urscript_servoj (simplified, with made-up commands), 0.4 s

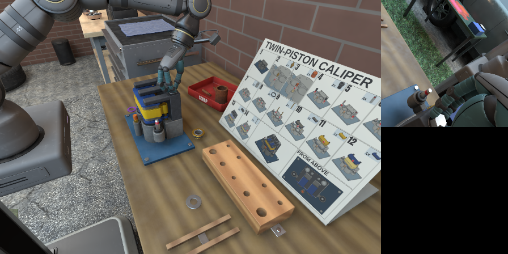R joints -16 51 -33 58 7 109 150, 487 -52 175, 0 -1 -100, -96 -29 0, 8, tips 6 26 103, 20 42 103, 5 52 104. Torso joints 592. Base. Camera 305 -563 457, 32 72 -62, 90 -43 -3
servoj([-0.2761, 0.8954, -0.5676, 1.0136, 0.1263, 1.9028, 2.6184])
rq_move(230)
set_thumb([0.006, 0.026, 0.103])
set_index([0.020, 0.042, 0.103])
set_middle([0.005, 0.052, 0.104])
set_torso([0.592])
set_base([0.000, 0.000, 0.0000])

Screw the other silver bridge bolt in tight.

servoj([-0.2790, 0.8933, -0.5671, 1.0192, 0.1279, 1.9013, 2.6203])
rq_move(170)
set_thumb([0.010, 0.017, 0.104])
set_index([0.022, 0.060, 0.104])
set_middle([0.007, 0.063, 0.106])
